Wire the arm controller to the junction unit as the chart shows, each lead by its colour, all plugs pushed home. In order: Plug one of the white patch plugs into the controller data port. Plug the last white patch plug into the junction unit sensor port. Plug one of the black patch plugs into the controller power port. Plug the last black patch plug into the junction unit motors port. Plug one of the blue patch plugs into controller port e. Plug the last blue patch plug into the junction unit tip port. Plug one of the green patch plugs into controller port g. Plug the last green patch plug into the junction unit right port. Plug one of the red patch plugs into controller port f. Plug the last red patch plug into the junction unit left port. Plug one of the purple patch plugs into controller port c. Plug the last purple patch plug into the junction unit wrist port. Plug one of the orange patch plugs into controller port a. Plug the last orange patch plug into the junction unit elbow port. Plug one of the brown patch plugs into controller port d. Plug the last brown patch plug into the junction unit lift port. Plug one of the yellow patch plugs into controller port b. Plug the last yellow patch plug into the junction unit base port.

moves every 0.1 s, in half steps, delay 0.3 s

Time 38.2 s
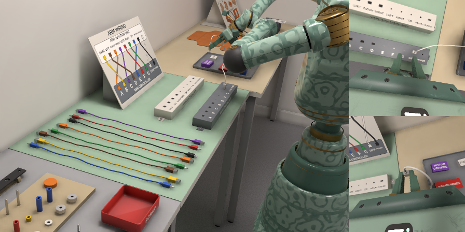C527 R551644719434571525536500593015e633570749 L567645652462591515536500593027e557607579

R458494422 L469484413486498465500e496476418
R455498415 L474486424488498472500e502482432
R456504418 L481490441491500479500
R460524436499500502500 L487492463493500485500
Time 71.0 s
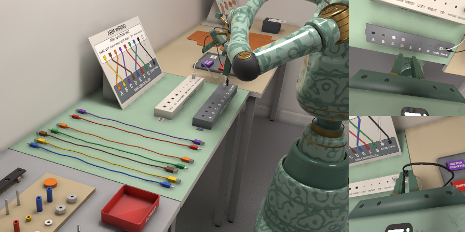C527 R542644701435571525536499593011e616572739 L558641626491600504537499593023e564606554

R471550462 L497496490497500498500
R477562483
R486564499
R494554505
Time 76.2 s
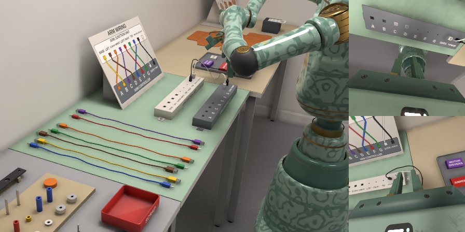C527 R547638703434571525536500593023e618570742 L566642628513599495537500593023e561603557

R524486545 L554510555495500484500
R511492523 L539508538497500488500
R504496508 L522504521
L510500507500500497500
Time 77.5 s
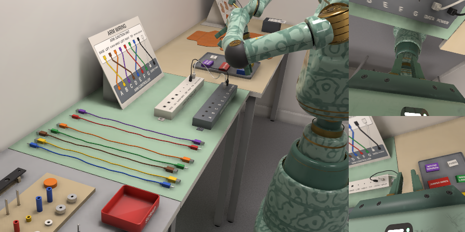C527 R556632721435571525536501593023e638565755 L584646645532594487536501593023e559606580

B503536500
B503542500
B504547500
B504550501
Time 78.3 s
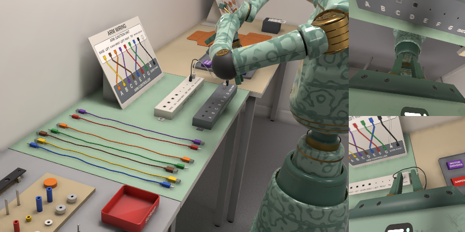C527 R543632693435571525536500593023e625565728 L571646618532594487536501593023e546606553

B505565500
B505567501
B505569501
B505569500
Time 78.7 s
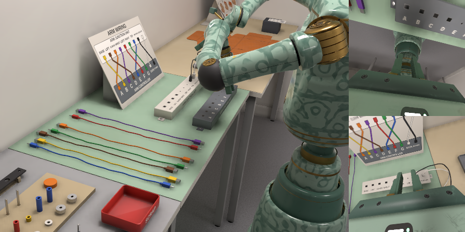C527 R531632668435571525536500593023e613565704 L559646593532594487536500593023e534606528

B506568500
B506568500
B505567500
B505566501
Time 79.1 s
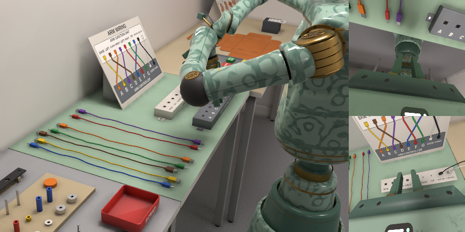C527 R518632640435571525536500593023e599565676 L545646565532594487536500593023e521606501

B505565501
B505563500
B505560500
B504556500
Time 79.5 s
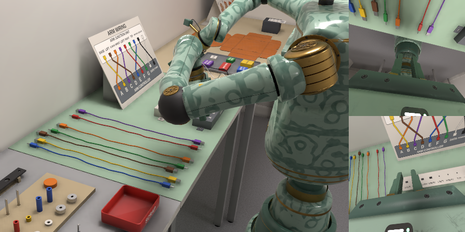C527 R504632613435571525536500593023e586565649 L532646538532594487536500593023e508606473

B504552500
B504548500
B504544500
B503539500
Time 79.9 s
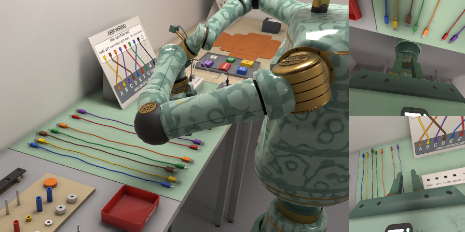C527 R491632586435571525536500593023e572565619 L519646511532594487536500593023e493606444

B502534501
B502529501
B502523500
B502518500
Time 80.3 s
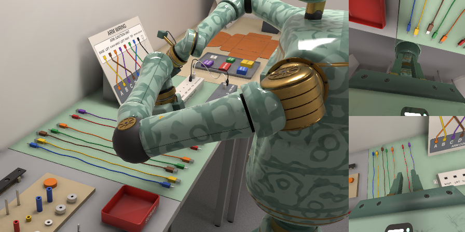C527 R483632569435571525536500593023e564565603 L511646494532594487536500593023e486606428

B501513500
B500506500
hold
hold
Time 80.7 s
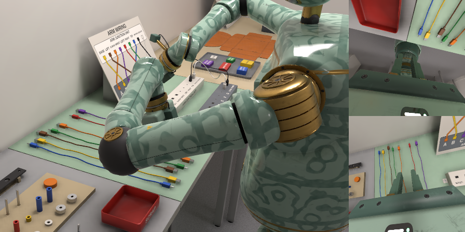C527 R479632561435571525536500593023e561565597 L507646486532594487536500593023e483606421

hold
hold
hold
hold
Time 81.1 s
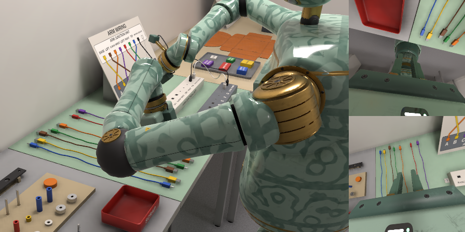C527 R479632560435571525536500593023e560565595 L507646485532594487536501593023e482606420

R499500504485516507500 L501510506499500494500
R500498507468534514500 L501522513497500488500
R501498513453550517500 L501540526491498479500
R500500517442564522500 L501558536490498470500
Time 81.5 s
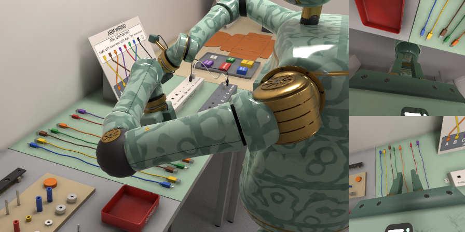C527 R479632559435571525536500593023e560565595 L507646484532594487536500593023e482606420

R497500518437568526500 L499568542489498465500
R498498516438568527500 L499570542489498465500
R500498517437568526500 L501558536491498471500
R500498517439566525500e514516505 L502538524494498481500
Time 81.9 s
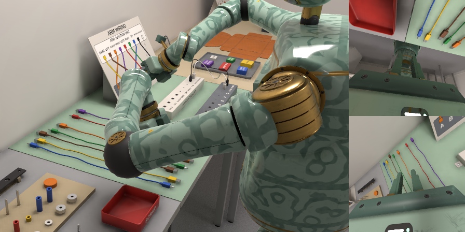C527 R478632562435571525564535568023e563570597 L507655490547586482535500594023e486611427

R501498513446558523500 L502522511497500490500
R500498510458546516500 L499508504500500497500
R501500506477526508500
R499498502493508502500
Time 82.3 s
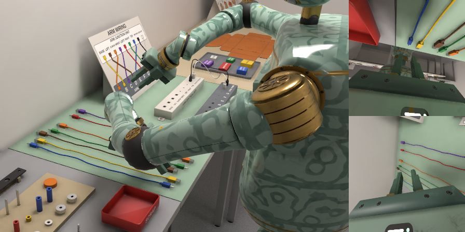C527 R478632566434571526572569497023e567576599 L507668498567571476534500594023e494616443

hold
R501498498
hold
L501500498
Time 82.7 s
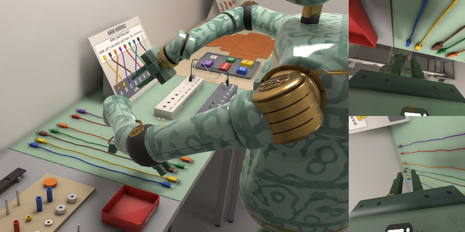C527 R478632567435571526566570474023e568577599 L506669498567570476534500594023e494616444

L501506498
L500516497500502500500
L500528497
L500538497499502502500
L500538497500502503500
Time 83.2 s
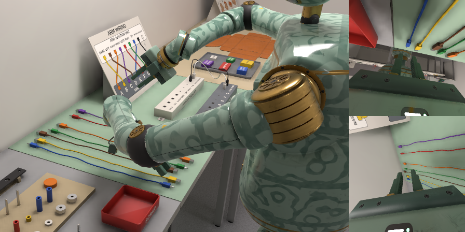C527 R478632567435571526566570475023e568577599 L506670498567571476534500594023e495616444

L501530498502502501500
L501520498
L500508500
hold
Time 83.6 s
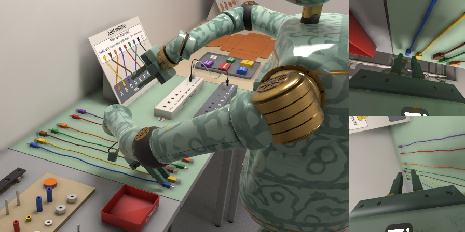C527 R478632567435571526566570475023e567577599 L506677497566571475535500594023e498619447

L500500500
L500500500500500500477
hold
hold
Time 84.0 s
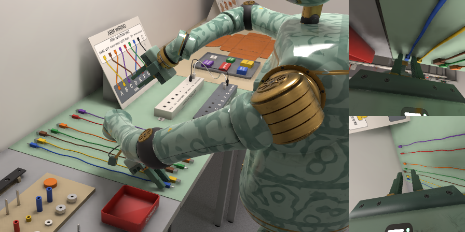C527 R478632567435571526566570475023e568577599 L506679497566571475536500593023e499619448

hold
hold
hold
R501500498495506504500 L500488500
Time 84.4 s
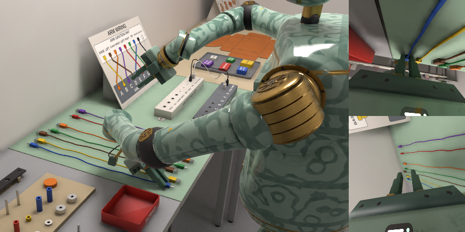C527 R478632567435571526566570475023e568577599 L506679497566571475536500593011e499619448

R498500499488514506500 L501472498
R498500499477524508500 L505450496502500504500
R497500498468534514500 L512432494502500507500
R497502498460542518500 L524418488503500510500
R497504498455546517500 L533410482505502514500e459474448
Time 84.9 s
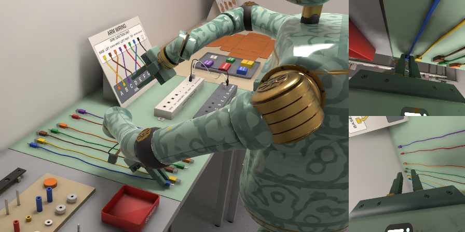C527 R477632567434571526563571468023e567578599 L506677497566571475536500593011e498619446

R497502498454548519500e496512499 L538408478506502519500e461468454
R495502496454548519500 L541408478506500519500e466458465
R495500496454550519500 L542408476506500519500e469450475
R497504498454550519500 L541412475506502519500
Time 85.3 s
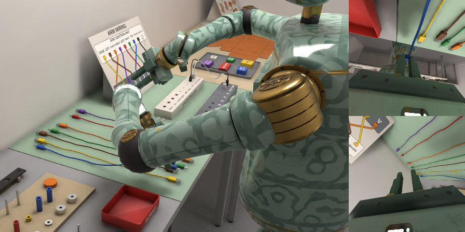C527 R477633567434571526540561432023e567582599 L511660495558578478536500593011e489614435

R495504496454548519500 L534424473507504518500
R494504495457546518500 L522444469505506516500
R485510487461540516500 L501478458503512512500
R471516476471532513500 L479514450504516508500
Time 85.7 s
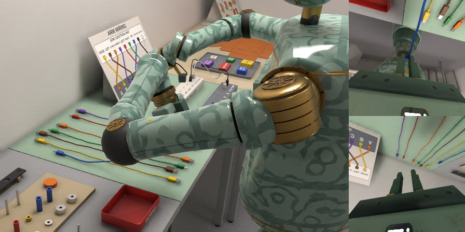C527 R475634566434571526501535406023e567585598 L519640490545588483536500593011e482604429

R453526463481522509500 L463544443504522505500
R441534452489512505500 L452562440502524504500e513544438
R433538446 L450568439502524504500e519546437
R427542441 L452568440502524504500e516530437
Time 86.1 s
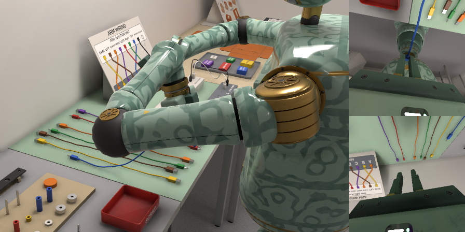C527 R470637562434571526466503406023e559592593 L519636480533593483546500589011e480600418

R425542440502500501500 L458556449500520503500
R426544438e432522423 L467544461500516503500
R429544438500500500500e437518417 L481526476500510503500
R432544438e445520410 L491512489500504503500
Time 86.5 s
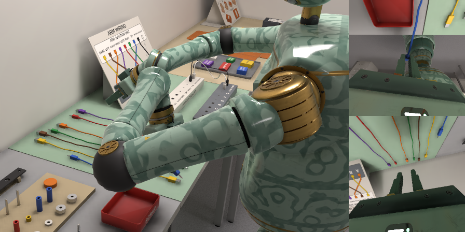C527 R454646550435571526462500407023e544598579 L508651466528594479561500579011e483608405

R442548437502500501500e454522407
R455552440e465524410
R468546449e477520423
R481538461
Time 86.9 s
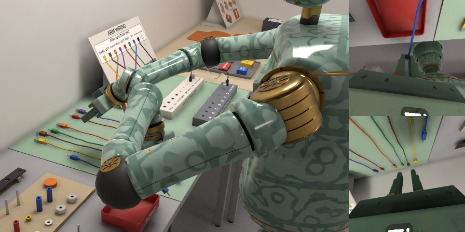C527 R440655538435571527461499408023e534601565 L504656462526594477566500575011e485610402

R492522477
R495510489
hold
R501500498
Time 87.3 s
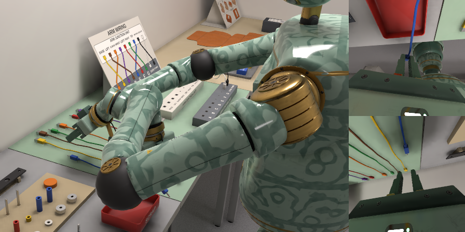C527 R432667526435571528461500408023e528606546 L504656462525594477566500575011e485611402

hold
hold
R506508499
R511520495500502500500
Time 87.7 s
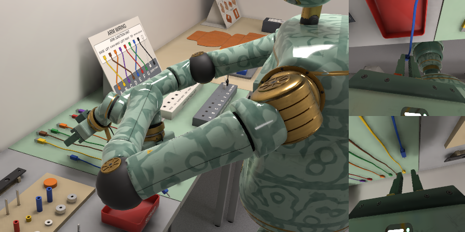C527 R432667526435571527461500408023e528606545 L504656462525594477566500575011e485611402

R516534492
R517542490500502500500
R513542492
R508532496500502500500
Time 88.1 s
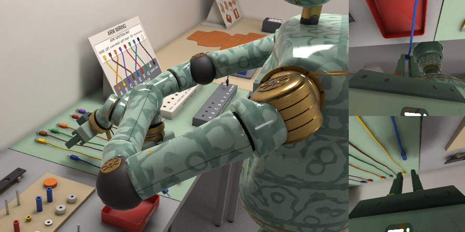C527 R433670525435571528461500408023e528608545 L504656462525594477566500575011e485611402

R504522498
R501510498
R501504498
hold
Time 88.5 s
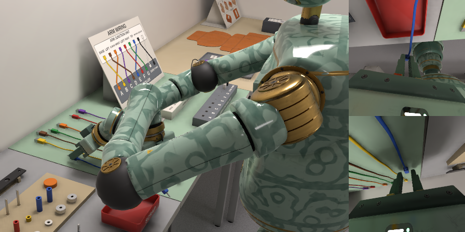C527 R436679524436571529459500409023e530612540 L504656462525594477566500575011e485611402

hold
R502498501500500500477
hold
hold
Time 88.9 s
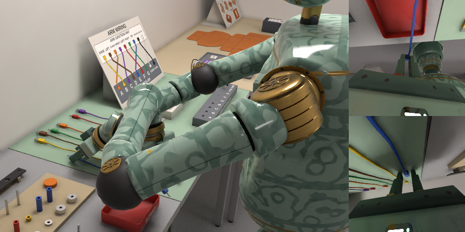C527 R436680524436571529459500409023e530613540 L504656462525594477566500575011e485611402

hold
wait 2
R504486498 L494500501502500504500
R507472498e498486523 L488498503504496508500
R511452498504496498500e497478538 L477496508508492513500
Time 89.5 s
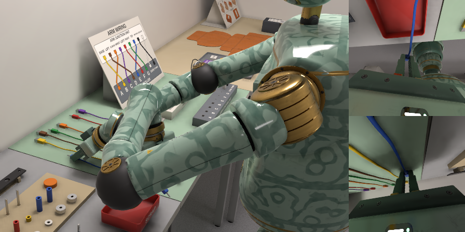C527 R436680524436571529459500409011e530613540 L504656462525594477566500575011e485611402

R517436497508490496500e499474546 L466494510513490519500
R522436501519480491500e500470547 L457494511516488526500
R524442505532466486500e500464544 L452494512516486529500
R525454511543452482500e500458544 L451492513517484527500
